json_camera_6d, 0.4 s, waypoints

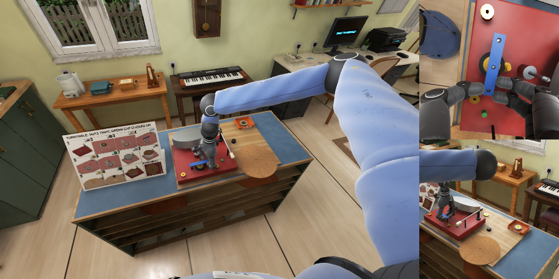R -12 120 900, -5 67 74, -39 -69 61, 16, tips 0 -20 158, 15 21 160, -15 16 159. Base. Head -7 46. Camera 1676, 0 -69 -72
{"arm": {"position": [-0.012, 0.120, 0.900], "rotation": [-0.920, 0.256, -0.297, -0.388, -0.694, 0.606], "gripper": 0.016, "thumb": [0.000, -0.020, 0.158], "index": [0.015, 0.021, 0.160], "middle": [-0.015, 0.016, 0.159]}, "base": [0.000, 0.000, 0.000], "head": [-0.118, 0.799]}

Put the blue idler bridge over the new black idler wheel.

{"arm": {"position": [-0.011, 0.125, 0.904], "rotation": [-0.920, 0.255, -0.297, -0.388, -0.694, 0.606], "gripper": 0.002, "thumb": [0.000, -0.017, 0.157], "index": [0.015, 0.017, 0.159], "middle": [-0.015, 0.013, 0.158]}, "base": [0.000, 0.000, -0.001], "head": [-0.118, 0.799]}
